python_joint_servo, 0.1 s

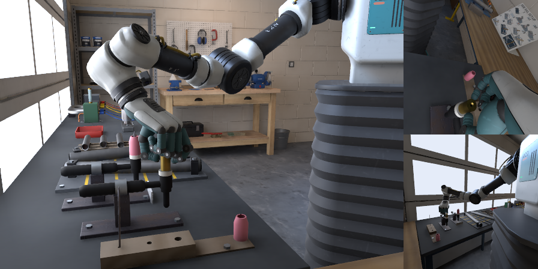R joints 41 34 59 64 -113 -97, 476 -412 127, 1 1 -100, -5 100 1, 14, tips 17 26 107, 17 67 108, 6 43 74, -10 41 66, -21 39 59. Torso joints 447. Base. Camera 1029 -102 320, -90 -38 -20, -39 92 0
arm.servo_j([0.721, 0.588, 1.037, 1.118, -1.972, -1.697])
arm.gripper.move(0.014)
arm.move_thumb(0.017, 0.026, 0.107)
arm.move_index(0.017, 0.067, 0.108)
arm.move_middle(0.006, 0.043, 0.074)
arm.move_ring(-0.010, 0.041, 0.066)
arm.move_little(-0.021, 0.039, 0.059)
torso.move(0.447)
base.move(0.000, 0.000, 0.000)

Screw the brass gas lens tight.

arm.servo_j([0.749, 0.570, 1.000, 1.074, -2.004, -1.747])
arm.move_thumb(0.017, 0.027, 0.107)
arm.move_index(0.017, 0.068, 0.108)
